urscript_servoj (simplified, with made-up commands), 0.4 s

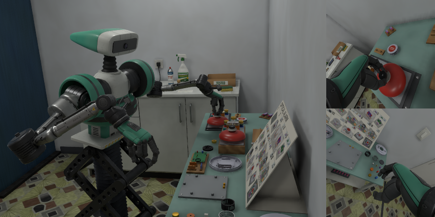R joints -5 69 32 128 70 -82 21, 430 -362 192, 0 0 -100, 100 9 0, 49, tips 15 14 124, 24 79 125, 6 79 125, -10 40 66, -21 39 60. L joints -28 58 40 123 31 -96 75, 357 541 83, 1 0 -100, -33 -95 0, 23, tips 15 -27 125, 24 -65 126, 7 -66 126, -10 -40 66, -21 -39 60. Torso joints 239. Base. Camera 994 -1193 648, -48 83 -28, 88 48 -7
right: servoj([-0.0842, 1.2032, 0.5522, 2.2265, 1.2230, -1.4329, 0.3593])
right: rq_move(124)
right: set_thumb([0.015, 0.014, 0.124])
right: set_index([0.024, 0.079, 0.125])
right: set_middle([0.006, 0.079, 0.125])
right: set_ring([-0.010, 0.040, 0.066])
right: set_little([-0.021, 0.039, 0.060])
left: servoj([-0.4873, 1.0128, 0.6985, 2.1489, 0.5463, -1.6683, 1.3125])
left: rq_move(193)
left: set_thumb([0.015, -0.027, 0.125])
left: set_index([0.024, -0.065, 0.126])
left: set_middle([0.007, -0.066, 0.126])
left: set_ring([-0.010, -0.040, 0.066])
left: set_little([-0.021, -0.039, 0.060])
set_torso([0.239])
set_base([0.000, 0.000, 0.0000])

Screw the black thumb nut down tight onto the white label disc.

right: servoj([-0.0815, 1.2048, 0.5556, 2.2266, 1.2268, -1.4359, 0.3599])
right: rq_move(123)
right: set_little([-0.022, 0.039, 0.059])
left: servoj([-0.6607, 0.8652, 0.9814, 2.0631, 1.0490, -1.2005, 0.1924])
left: rq_move(237)
left: set_thumb([0.017, -0.042, 0.121])
left: set_index([0.023, -0.059, 0.124])
left: set_middle([0.006, -0.061, 0.123])
left: set_ring([-0.010, -0.040, 0.061])
left: set_little([-0.020, -0.040, 0.056])
set_torso([0.237])
set_base([0.000, 0.000, 0.0001])
